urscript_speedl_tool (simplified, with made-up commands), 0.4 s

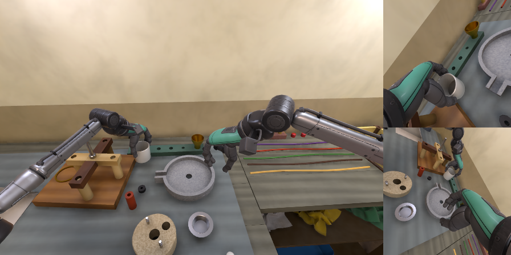R 77 359 343, 0 100 0, -81 0 59, 28, tips 15 25 125, 24 68 125, 6 68 125, -10 40 66, -22 40 59. L -195 454 519, 0 100 0, -39 0 -92, 58, tips 15 -8 124, 24 -81 126, 6 -82 126, -9 -41 57, -21 -41 52. Base. Head -4 29. Camera 552, 0 56 83, 100 -1 0

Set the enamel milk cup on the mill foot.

right: speedl(in_tool([0.000, 0.000, 0.000, 0.00, 0.00, 0.00]), a=5)
right: rq_move(180)
right: set_thumb([0.000, 0.000, 0.000])
right: set_index([0.000, 0.000, 0.000])
right: set_middle([0.000, 0.000, 0.000])
right: set_ring([0.000, 0.000, 0.000])
right: set_little([0.000, 0.000, 0.000])
left: speedl(in_tool([-0.123, 0.024, -0.184, 0.00, 0.00, -0.34]), a=5)
left: rq_move(139)
left: set_thumb([0.000, 0.000, 0.000])
left: set_index([0.000, 0.000, 0.000])
left: set_middle([0.000, 0.000, 0.000])
left: set_ring([-0.001, -0.006, -0.003])
left: set_little([-0.001, -0.002, -0.004])
set_base([0.000, 0.000, 0.000])
set_head([0.00, 0.00])
